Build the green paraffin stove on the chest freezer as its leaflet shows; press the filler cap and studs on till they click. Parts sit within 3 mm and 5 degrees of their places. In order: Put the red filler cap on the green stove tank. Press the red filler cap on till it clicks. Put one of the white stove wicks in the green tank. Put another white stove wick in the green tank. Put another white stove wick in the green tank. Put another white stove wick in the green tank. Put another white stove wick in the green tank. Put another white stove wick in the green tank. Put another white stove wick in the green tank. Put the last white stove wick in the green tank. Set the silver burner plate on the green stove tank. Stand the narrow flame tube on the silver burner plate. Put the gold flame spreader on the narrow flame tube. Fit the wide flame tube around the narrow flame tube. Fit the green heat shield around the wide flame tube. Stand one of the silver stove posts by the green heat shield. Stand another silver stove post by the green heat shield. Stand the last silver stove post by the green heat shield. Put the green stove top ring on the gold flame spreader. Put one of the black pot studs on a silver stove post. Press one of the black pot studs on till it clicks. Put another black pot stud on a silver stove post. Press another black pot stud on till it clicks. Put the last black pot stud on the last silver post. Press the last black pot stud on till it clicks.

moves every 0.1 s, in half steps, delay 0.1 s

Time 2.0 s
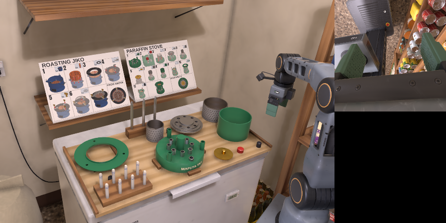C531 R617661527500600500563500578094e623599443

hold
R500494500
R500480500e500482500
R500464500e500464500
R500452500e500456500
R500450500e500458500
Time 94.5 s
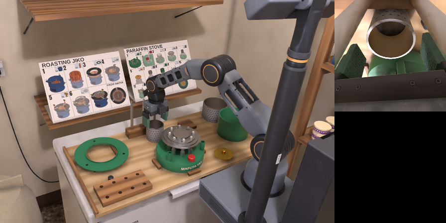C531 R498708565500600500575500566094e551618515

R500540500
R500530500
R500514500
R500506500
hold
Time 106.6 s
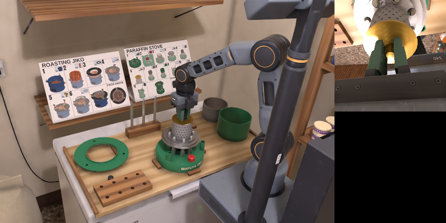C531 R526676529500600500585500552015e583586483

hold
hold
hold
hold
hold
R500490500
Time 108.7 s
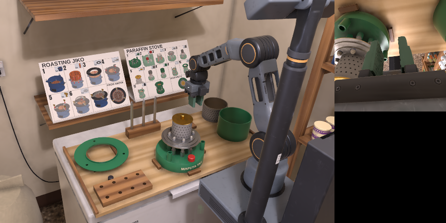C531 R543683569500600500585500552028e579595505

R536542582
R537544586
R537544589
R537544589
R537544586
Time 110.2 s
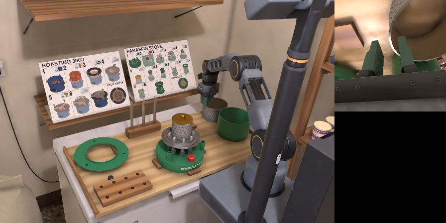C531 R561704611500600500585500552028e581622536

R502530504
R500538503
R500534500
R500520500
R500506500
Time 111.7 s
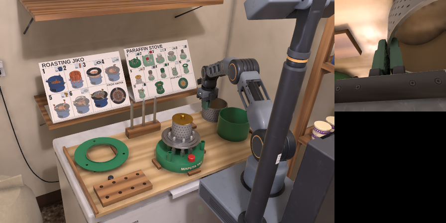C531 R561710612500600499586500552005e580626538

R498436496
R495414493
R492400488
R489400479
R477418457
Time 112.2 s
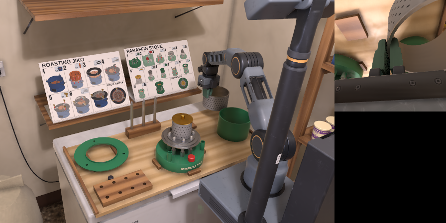C531 R559688609500600500586500552005e581615531

R465436435
R457450420
R454456414
R453462413
R453462413
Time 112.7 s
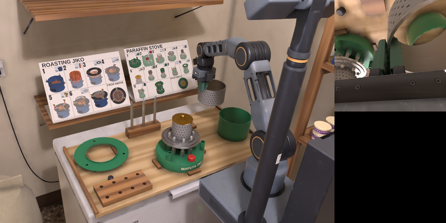C531 R548674588500600500586500552005e580600514

R453460413
R453460413
R454462414
R453462413
R453460413
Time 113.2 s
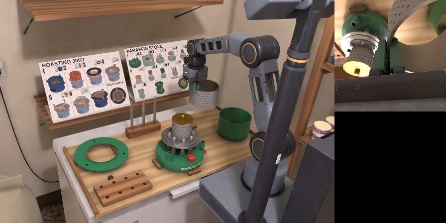C531 R536664565500600500586500552005e580591497

R453460413
R453460413
R453462413
R451470411499500501500
R451478408
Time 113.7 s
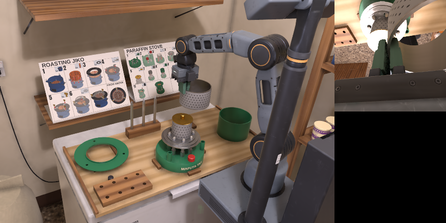C531 R523654541500600500586500552005e583587484

R450484407
R451492411
R465530438500500500500
R480568465
R491590486
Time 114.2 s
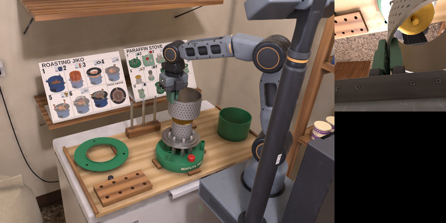C531 R513658522500600500586500552005e583586480

R498592496
R500570500
R501546501
R500522500
hold
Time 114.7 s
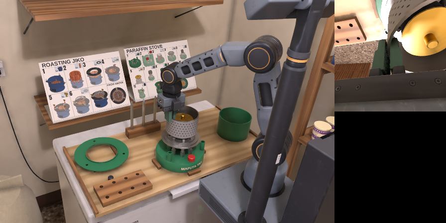C531 R512675521500600500586501552005e578588483

hold
hold
R503506500
R503514500
R503520500501500499500
R500520500
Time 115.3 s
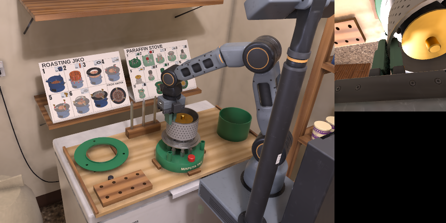C531 R513678521500600500586500552005e577588483

R500520500
R500518500
hold
hold
hold
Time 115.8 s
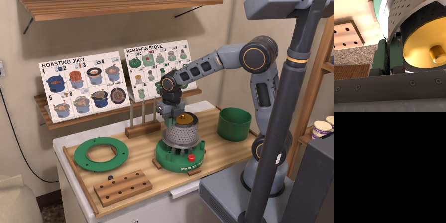C531 R513681521500600500586500552005e575589484

R500500500500498500510
R500500500500498500508
hold
hold
hold
hold
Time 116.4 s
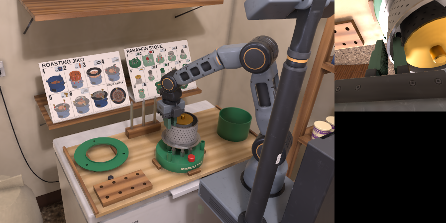C531 R513681521500600500585500552013e575589484

R500492500
R500474500
R507456507500502500515
R521442519500504500500
R538452538500506500500
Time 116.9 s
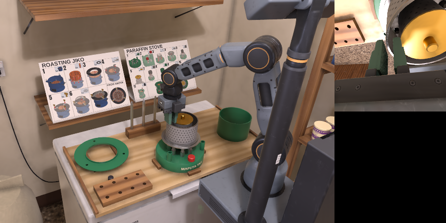C531 R515673523500600500586500551013e580587482

R560476559500510500500
R576496571500512500500
R582502576500514500500
R579508576500514500500
R578520575501512499500
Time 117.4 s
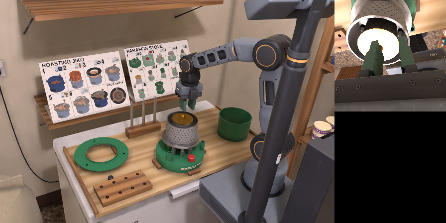C531 R534670541499600500591501541028e586586484

R579532573501512499500
R576540571501512499500
R572548569501512499500
R570554568501512499500
R570558565500512500500
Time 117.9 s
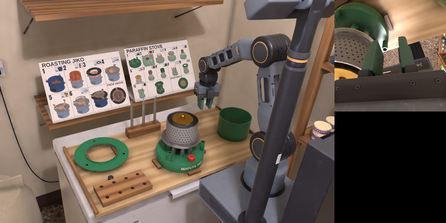C531 R554681560500600500595500531028e586589495

R570560565500510500500
R568558565501510499500
R565556563501510499500
R554546553501510499500
R540534537
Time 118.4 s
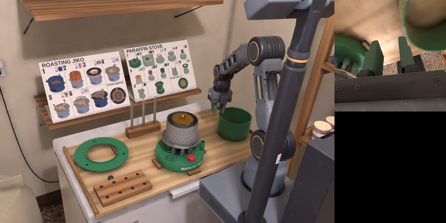C531 R572696576500600500598500521028e588596511

R523520522501504499500
R509510508
hold
hold
hold
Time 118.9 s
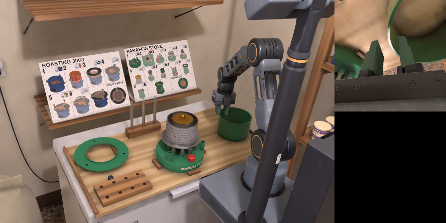C531 R575698579500600500598500519028e589597513

R499514504500500503500
R500530506
R500536506
R499532501
R499520499
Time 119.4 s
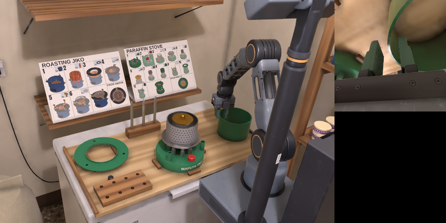C531 R574705580499600500598501519028e588600517

hold
hold
R500500500500498500472
hold
hold
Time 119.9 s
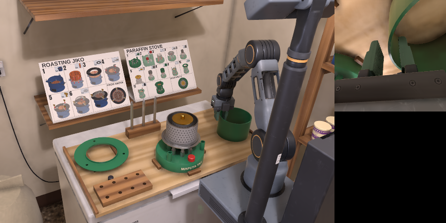C531 R574706580499600500598501520028e588601518

hold
hold
hold
hold
hold
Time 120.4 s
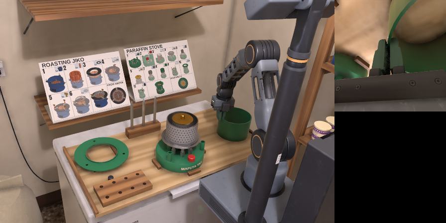C531 R574706580499600500598501520005e588601518

R501496501500500500500
R501482501
R499462499
R487434491500506500500
R472414483500512500500
R455410475501518499500
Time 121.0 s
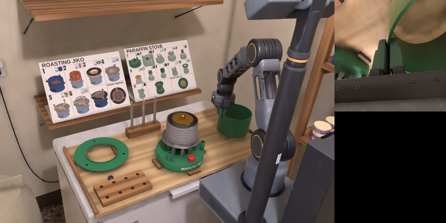C531 R573696579499600500599501517005e589595510

R442416465499522499500
R435416461499524499500
R433416460500524500500
R433416460500526500500
R435418461500526500500
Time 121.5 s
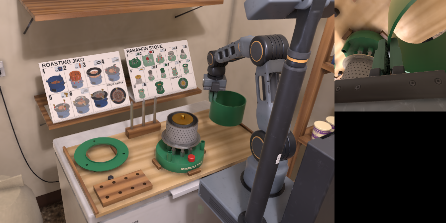C531 R557672569500600500600500495005e587589496

R435418461499524501500
R433420460499524501500
R426428456500528500500
R417442451500532500500
R410460447500534500500
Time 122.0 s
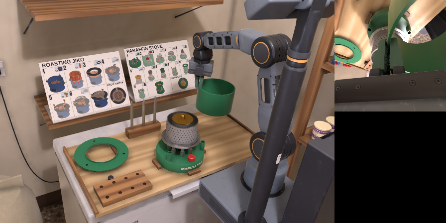C531 R538652557499600501595501470005e585587488

R407472444500536500500
R406482443499536501500
R409492445499534501500
R435534461500526500500
R465578479500514500500
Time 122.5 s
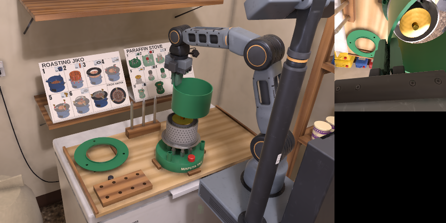C531 R514646543499600501581501441005e577589488

R488600492
R499598499
R500578500
R500552500
R501526499
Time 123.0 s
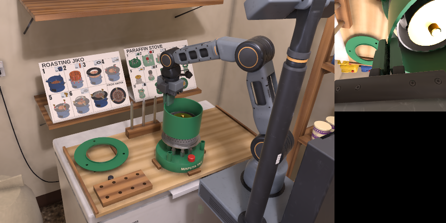C531 R511668541499600501578502438005e573591490

hold
hold
hold
R501504501499500499500
R503512503497502497500
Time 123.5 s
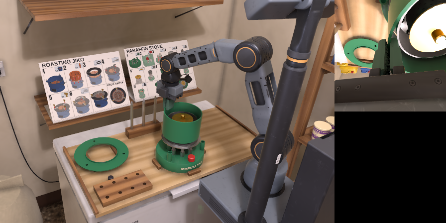C531 R511672541499600501578502438005e573591491

R503516503
R501516501
R501516499499500499500
R501514499
R500508500
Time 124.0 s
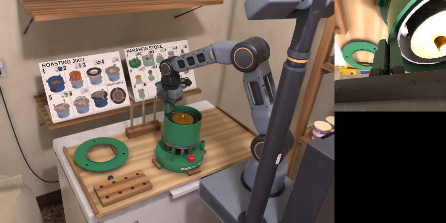C531 R511677541500600499578500437005e571592493

hold
hold
hold
R500500500499500501513
hold
R503500500500500500500
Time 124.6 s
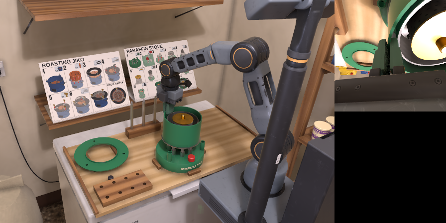C531 R511677541500600499578500437005e571592493

hold
R500500500
hold
R500494500
R500480500
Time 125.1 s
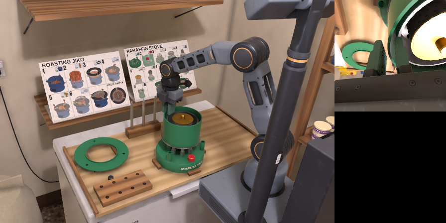C531 R511677541500600499578500437018e571592493

R494466503500498500512
R479458511500492500500
R460466520500486500500
R435490532500476500500
R419512540500472500500
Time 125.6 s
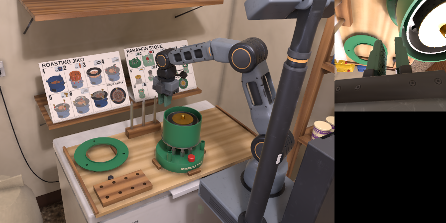C531 R503669545500600499584500446026e566595496

R422520540500472500500
R429518535500474500500
R426516538501472501500
R422518540501472501500
R424518538500474500500
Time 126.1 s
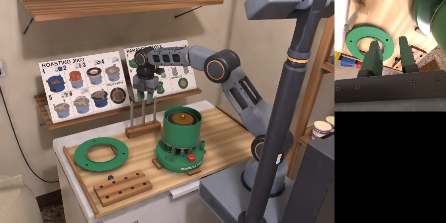C531 R482674556500600499595499470030e549613507

R429516535500476500500
R446512526501480501500
R465508517501486501500
R483502509
hold
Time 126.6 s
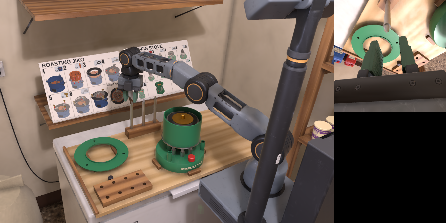C531 R470676562501600500599499485030e538636513

hold
R501500501
R502510504
R503522506500500503500
R504536504
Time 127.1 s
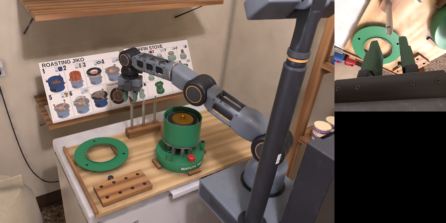C531 R470679563500600500599500485030e538635514

R503546503
R500552503
R501552501
R501542501
R500528500
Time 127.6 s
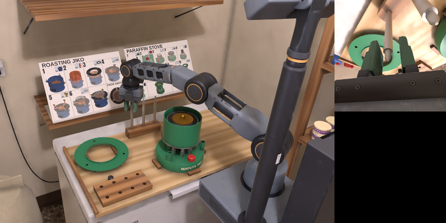C531 R470692563499600500599501485030e539635514

R500514500
R500504500
hold
R500500500500500500470
hold
hold
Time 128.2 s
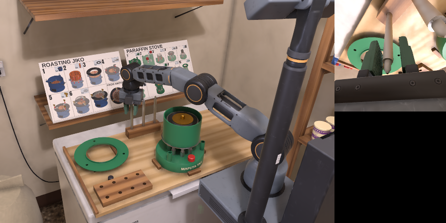C531 R470694563499600500599501485030e539635514

hold
hold
hold
R500496500
R500482500
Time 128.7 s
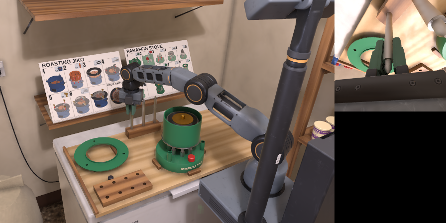C531 R470693563499600500599501485012e539635514

R500462500
R500442500
R503432500500502500500
R510436498500512500500
R518450495500526500500
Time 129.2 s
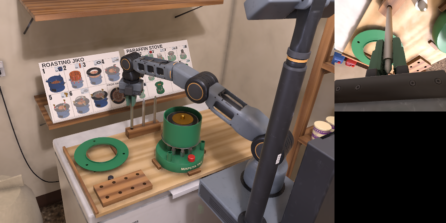C531 R471679563499600500598501481012e540632513

R525464493499534499500
R527474492499536499500
R528478490500538500500
R528478490500538500500
R529478492500538500500
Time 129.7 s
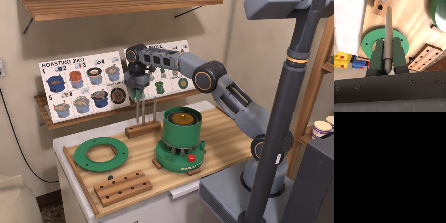C531 R478671561499600500586500449012e546619510

R528480493500538500500
R529480492500538500500
R527478492500538500500
R527478492500538500500
R528478493499538499500
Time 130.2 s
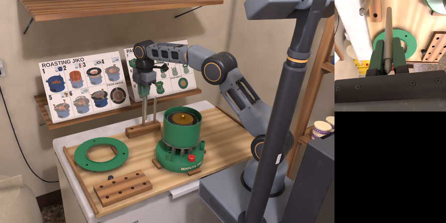C531 R486666559499600500562501422012e552610506

R529478492499538499500
R527480492500538500500
R527480492500538500500
R527478492500538500500
R528478493500538500500
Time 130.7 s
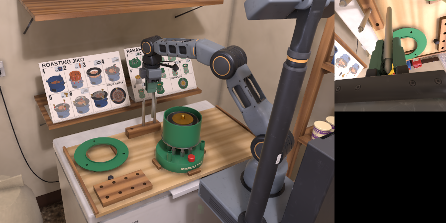C531 R493660556499600500530500405012e559603503

R529478492500538500500
R529480492500538500500
R527480492500538500500
R527478492500538500500
R527478492500538500500
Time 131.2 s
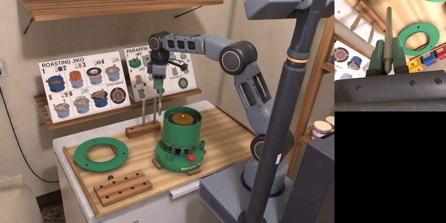C531 R501655554499600501494501400012e565597499

R529480492499538499500
R529480492499536499500
R527478492500536500500
R527484492500538500500
R525506493500534500500
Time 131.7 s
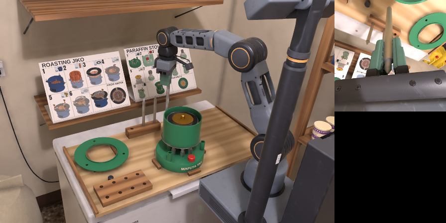C531 R508650552499600501459500409012e571593495

R518534495500526500500
R511566497500514500500
R504586498
R500576500
R500550500
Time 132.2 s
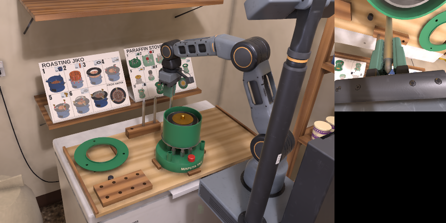C531 R511666551499600501448500414012e571593496

R501524499
hold
hold
hold
R500506500
R501514499499502501500
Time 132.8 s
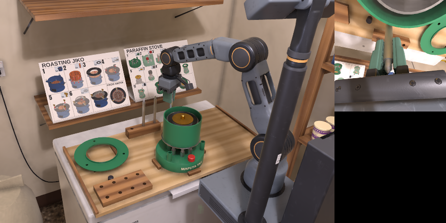C531 R511669551499600501448500414012e571594496

R501522499
R501526499
R501536499
R500554500
R500562500
